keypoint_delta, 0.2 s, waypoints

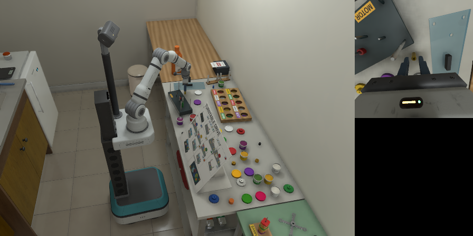R 83 1406 1922, 0 100 1, 4 -1 100, 26. Base. Camera 1462, 1 67 74, 100 -1 0

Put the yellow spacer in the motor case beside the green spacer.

R500517500500501500500500500
